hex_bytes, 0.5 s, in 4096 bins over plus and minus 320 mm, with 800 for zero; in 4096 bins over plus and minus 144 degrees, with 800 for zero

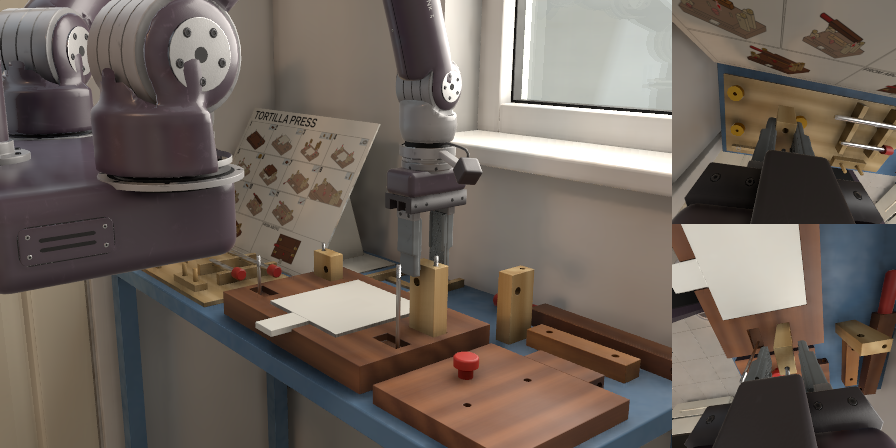R 112 279 928, 0 100 0, 81 0 59, 40. L -266 319 1421, 0 100 0, 60 0 -80, 23. Base. Camera 409, 0 24 97, 100 1 0

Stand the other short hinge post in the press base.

7D38BC7307FF7FD90193E787A1C66E8018086D8FEA800800800
